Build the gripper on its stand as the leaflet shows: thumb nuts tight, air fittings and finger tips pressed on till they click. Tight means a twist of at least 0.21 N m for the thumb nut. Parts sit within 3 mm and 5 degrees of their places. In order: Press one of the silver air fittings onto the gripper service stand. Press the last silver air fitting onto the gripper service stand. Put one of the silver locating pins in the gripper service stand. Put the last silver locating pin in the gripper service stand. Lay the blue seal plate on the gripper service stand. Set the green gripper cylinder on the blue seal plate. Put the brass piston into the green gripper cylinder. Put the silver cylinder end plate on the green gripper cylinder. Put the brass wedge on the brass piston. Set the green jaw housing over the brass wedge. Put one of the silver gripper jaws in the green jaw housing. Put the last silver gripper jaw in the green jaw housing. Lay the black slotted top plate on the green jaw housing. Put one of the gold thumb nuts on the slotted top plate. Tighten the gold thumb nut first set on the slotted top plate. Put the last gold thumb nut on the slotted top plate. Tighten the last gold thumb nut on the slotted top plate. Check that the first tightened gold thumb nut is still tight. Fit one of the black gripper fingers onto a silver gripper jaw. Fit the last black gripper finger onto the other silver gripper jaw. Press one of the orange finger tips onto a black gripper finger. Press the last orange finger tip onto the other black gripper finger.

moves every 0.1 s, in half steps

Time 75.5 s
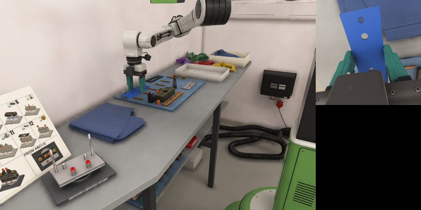C525 R474602503500600500413500549055e530539571

R472490391499510502500
R473492389500510500500
R473492389498510499500e392518433
R475490389498508499500e399516429
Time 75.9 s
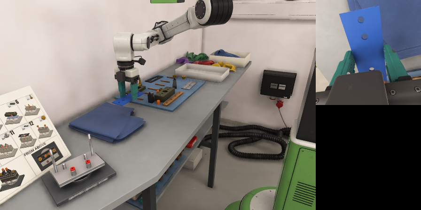C525 R468600479500600500417500556055e507544559

R477490390500508500500e404516419
R477492390500510500500e410516413
R475490389499510502500e418512407
R475492389498510501500e427508405
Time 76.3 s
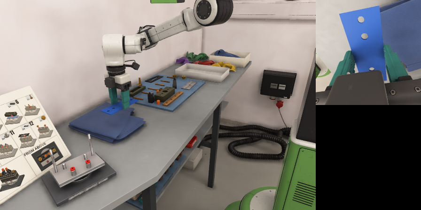C525 R463598455500600500421500561055e487548540

R477494390500510500500
R477494390500510500500
R475494389499508502500
R475496389498508501500
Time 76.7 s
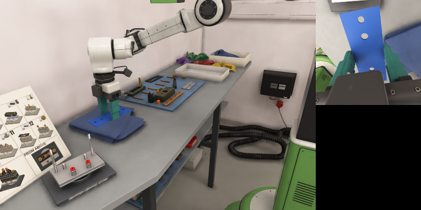C525 R457597432500600501425500567055e474548518

R475498387498510501500e463494394
R477498388498510501500e468488391
R476500392499510502500e476486394
R476502400500508500500e484488400
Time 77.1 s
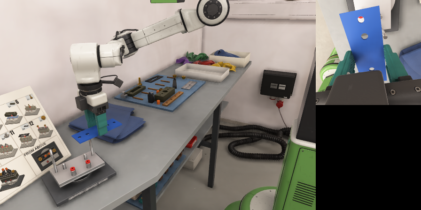C525 R452597408500600501431500572055e467546495

R477506411498508501500e490490408
R483508435498506501500
R489510464
R495508486
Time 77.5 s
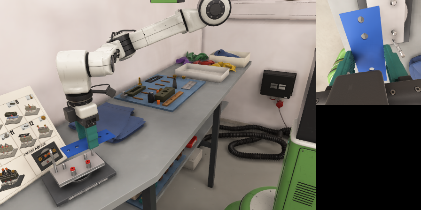C525 R449599396500600500433500574055e466545481

hold
hold
hold
R490498506
R476500510
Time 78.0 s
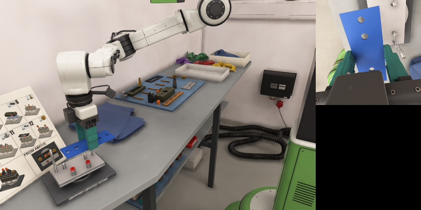C525 R449600396500600500433500574055e466545481

R460500518
R449500525
R442500530
R444502528
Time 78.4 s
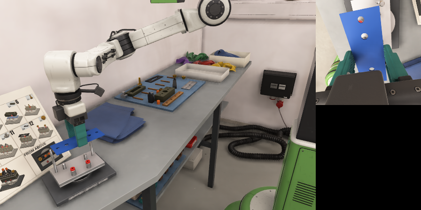C525 R438600401500600500433500574055e465544483

R457500521e496488507
R471500515e496490505
R486500506501500502500e498494501
hold
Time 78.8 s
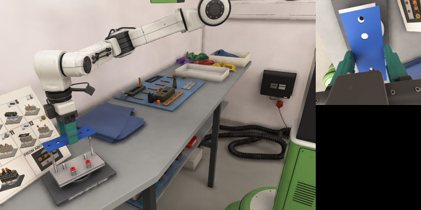C525 R432600405500600500433500574055e465543484

R500502500
R500508500
R500514500
R502514501
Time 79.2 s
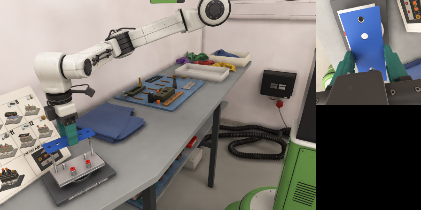C525 R431602405500600501433499574055e465544484

R502512501
R500510500
R500508500
hold
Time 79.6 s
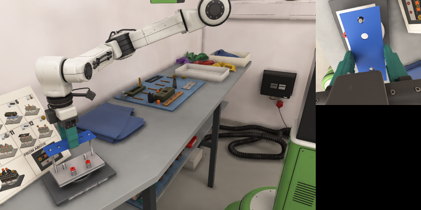C525 R432604405500600500433499575055e466545484

hold
hold
R500510500
R500524500
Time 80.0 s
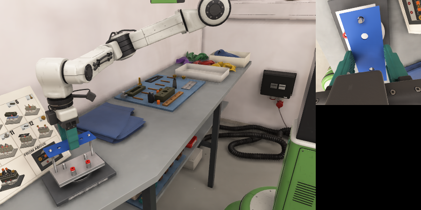C525 R432606405500600500433499574055e466545484

R500540500
R500550500
R500560500e510524494
R500560500e510522494
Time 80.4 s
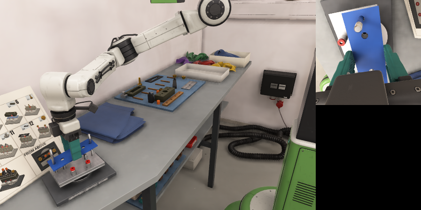C525 R432617405500600500433499574055e468550483

R500550500e508518492
R500540500
R500526500
R500518500
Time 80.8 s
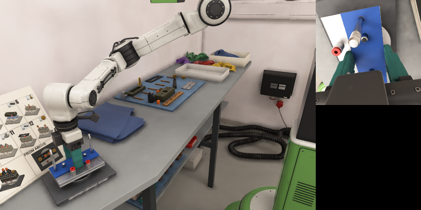C525 R432624405499600499433500574056e469553482

R499512502
hold
hold
R500500500
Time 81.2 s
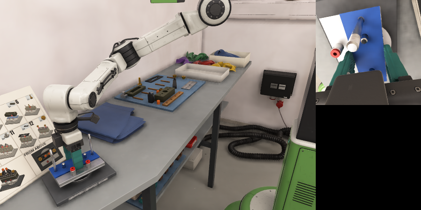C525 R432625405499600500433500574055e469554481

R500500500502502499514
R500498500501502498507
R499498502500500500500
hold
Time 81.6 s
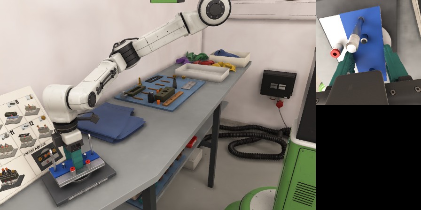C525 R431625405500600500433500574060e469554481

hold
hold
hold
R502488499
R502472499
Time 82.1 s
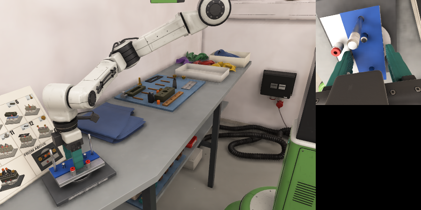C525 R432623405500600500433500574062e469554481

R500444500
R499422502
R500406500e481454509
R501406502e480450511
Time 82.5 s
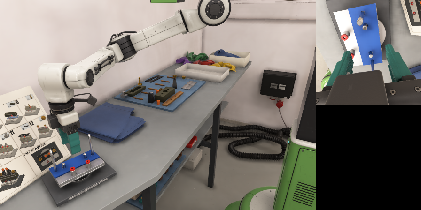C525 R432606405499600500433500574062e467547484

R507420521
R519444545501498498509
R530466573501496498500
R537486591500494500500e515506597
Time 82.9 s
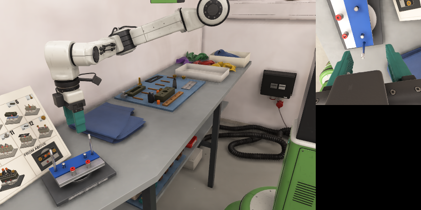C525 R436595416500600500432500573062e465543494

R542498603500494500500
R542502603502494499500
R542506603502494499500
R542508603501494498500e545512600
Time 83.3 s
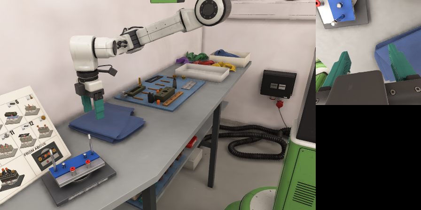C525 R445596438499600500429499570071e472546516

R544508603501494498500e551508599
R542508603501494498500e557506595
R542510603501494498500e564506592
R542512603500494500500e571504588
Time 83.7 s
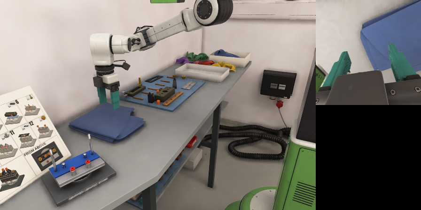C525 R454598460500600500426500567071e485548537

R542512603502494501500
R542512603502494499500
R543512601501494498500
R541510600500494500500
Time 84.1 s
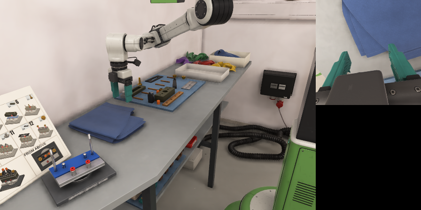C525 R463600482499600500423500563071e503548555

R541510600500494500500e598482567
R540510602501494498500
R543512601501494498500
R545512602500494500500
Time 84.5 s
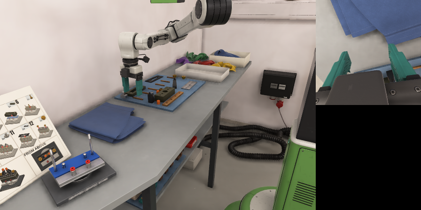C525 R472603503500600500420500560071e525544568

R547510600500494500500
R548510598502494501500
R548512596502494499500
R552510597501494498500
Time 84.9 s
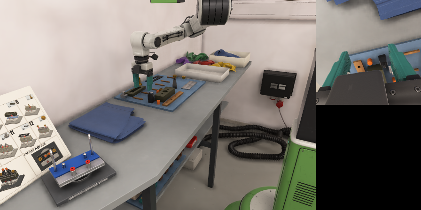C525 R482605524500600500417500556071e549540574

R554510596500494500500e606464507
R557510595500494500500e601460501
R557510595500494500500
R557512593500494500500
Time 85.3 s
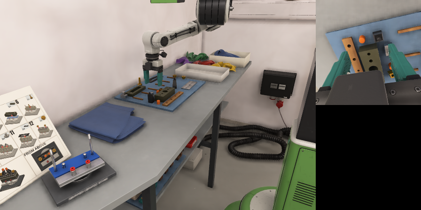C525 R495608545500600500415500552071e572532574

R557512593500494500500
R558514591500494500500
R554520583502496501500
R545524571502496501500
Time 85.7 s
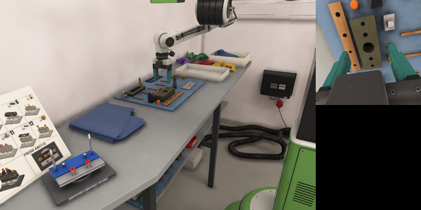C525 R506612563500600500413500549071e587527570

R529526545
R514524523
R504514507501500498500
R501504502
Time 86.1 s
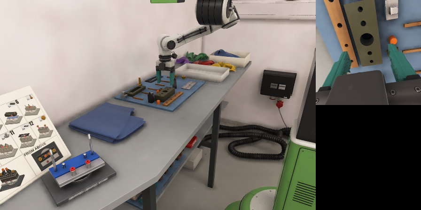C525 R509616568500600500412500548071e591528569

hold
hold
R499508496
R498518493
R495536488
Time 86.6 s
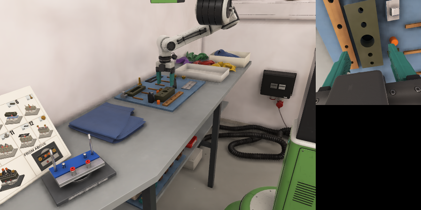C525 R509618567500600500412500548071e590530568

R495550488
R496552491
R499544496
R500532500
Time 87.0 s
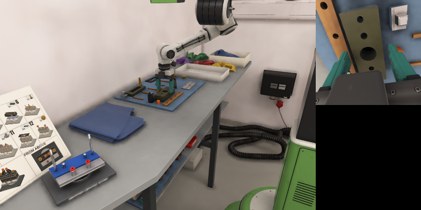C525 R508628566500600500412500548071e588537568

R500522500
hold
hold
hold
R502500501500498500460
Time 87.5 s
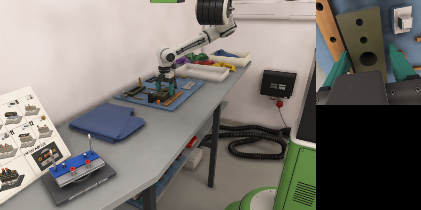C525 R508631566500600500412500548071e588539567

R502500501500498500460
R500500500500500500460
hold
hold
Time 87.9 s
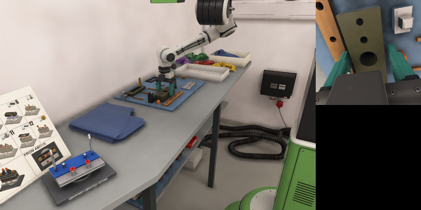C525 R508631566500600500412500547065e588539567

R500498500500500500460
R500498500500500500460
R500498500500500500490
R500494500500500500490
R500484500500500500490
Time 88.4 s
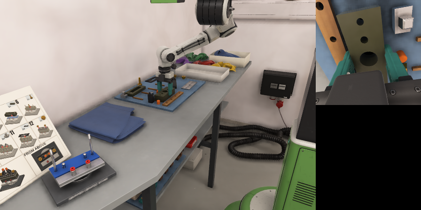C525 R509631566501600500412501547056e588539567

R500464500
R500444500
R500428500
R500420500e506448508
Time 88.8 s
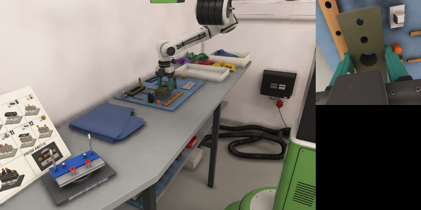C525 R509621566500600500412500547056e589533568

R500430500e507452506
R500450500e505466504
R500472500e501478502
R498486499e499490502
